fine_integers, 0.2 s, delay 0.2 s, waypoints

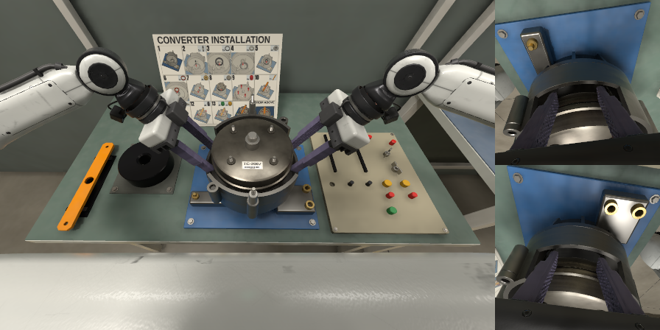R 418 -124 132, 1 50 -87, -100 2 0, 62. L 419 98 130, -2 -49 -87, 100 0 -2, 62. Base. Head 0 57. Camera 140 0 520, 54 0 -84, 0 -100 0
41755,-12379,13163,-19115,19436,5098,6225,41861,9845,13045,19319,19431,-5289,6246,0,0,0,-16,9999

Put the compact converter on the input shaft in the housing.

41592,-10755,13337,-19027,18989,5541,6067,41773,8302,13326,19084,18870,-5702,6074,63,4,1,5,9994
